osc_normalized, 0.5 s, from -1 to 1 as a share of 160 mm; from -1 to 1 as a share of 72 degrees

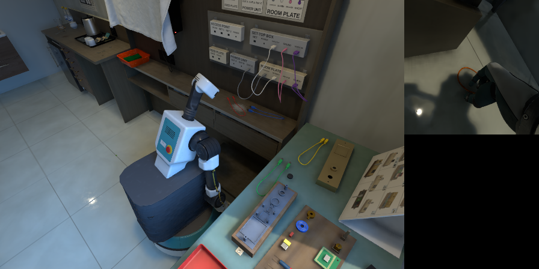R 255 -346 21, -8 1 -100, 60 -80 -6, 10, tips 15 29 124, 15 64 125, 6 43 75, -10 40 67, -21 39 60. Base. Camera -315 -775 1643, 43 59 -68, 77 -64 -7

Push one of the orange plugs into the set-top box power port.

[0.001, -0.003, -0.046, 0.000, 0.000, 0.000, 0.79, 0.000, 0.000, 0.000, 0.000, 0.000, 0.000, 0.000, 0.000, 0.000, 0.000, 0.000, 0.000, 0.000, 0.000, 0.000, 0.000, 0.000, 0.000]
